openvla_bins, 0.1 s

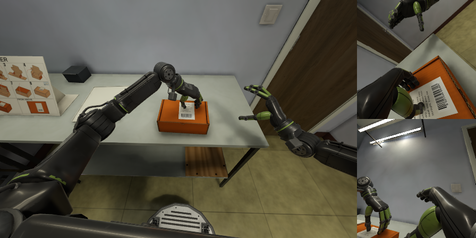R 260 -61 504, -72 -22 65, 9 -97 -23, 96, tips 15 -12 123, 21 105 124, 4 107 125, -13 107 122, -28 104 102. L 58 -62 629, 2 56 83, -99 11 -5, 42, tips 12 -20 124, 21 -78 126, 4 -77 125, -13 -78 121, -28 -80 109. Base. Head 6 49. Camera 1349, 0 -66 -75

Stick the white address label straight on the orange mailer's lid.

128 128 128 128 128 128 254 128 128 128 128 128 128 128 128 128 128 128 128 128 128 128 128 128 128 128 128 128 115 129 129 128 128 128 128 128 128 128 128 128 128 128 128 128 128 128 128 128 128
